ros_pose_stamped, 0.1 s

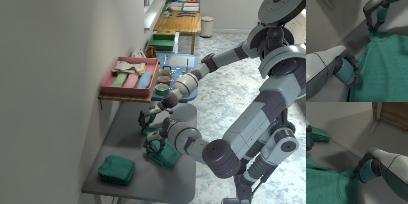R 737 -55 780, 30 21 -93, 91 23 35, 0, tips 18 50 153, 30 60 154, 4 60 154. L 623 147 772, -8 3 -100, -97 23 8, 28, tips 22 -38 151, 30 -84 153, 6 -88 153. Base. Camera 456 1285 1892, 13 -82 -56, -99 -15 -1
right_pose: {position: {x: 0.7366, y: -0.0549, z: 0.7803}, orientation: {x: 0.594, y: 0.782, z: 0.179, w: 0.057}}
right_gripper: {position: 0.0000}
right_thumb: {thumb_x: 0.0178, thumb_y: 0.0501, thumb_z: 0.1529}
right_index: {index_x: 0.0296, index_y: 0.0604, index_z: 0.1542}
right_middle: {middle_x: 0.0036, middle_y: 0.0598, middle_z: 0.1539}
left_pose: {position: {x: 0.6231, y: 0.1467, z: 0.7721}, orientation: {x: 0.618, y: -0.785, z: -0.035, w: 0.023}}
left_gripper: {position: 0.0277}
left_thumb: {thumb_x: 0.0222, thumb_y: -0.0375, thumb_z: 0.1513}
left_index: {index_x: 0.0298, index_y: -0.0837, index_z: 0.1532}
left_middle: {middle_x: 0.0055, middle_y: -0.0875, middle_z: 0.1534}
base: {forward: 0.0000, left: 0.0000, turn_left: 0.000}

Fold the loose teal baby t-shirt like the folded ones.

right_pose: {position: {x: 0.7365, y: -0.0547, z: 0.7807}, orientation: {x: 0.594, y: 0.782, z: 0.179, w: 0.057}}
right_thumb: {thumb_x: 0.0249, thumb_y: 0.0820, thumb_z: 0.1388}
right_index: {index_x: 0.0280, index_y: 0.0392, index_z: 0.1444}
right_middle: {middle_x: 0.0064, middle_y: 0.0507, middle_z: 0.1493}
left_pose: {position: {x: 0.6261, y: 0.1469, z: 0.7721}, orientation: {x: 0.619, y: -0.784, z: -0.035, w: 0.023}}
left_gripper: {position: 0.0000}
left_thumb: {thumb_x: 0.0242, thumb_y: -0.0605, thumb_z: 0.1443}
left_index: {index_x: 0.0298, index_y: -0.0687, index_z: 0.1492}
left_middle: {middle_x: 0.0065, middle_y: -0.0785, middle_z: 0.1514}
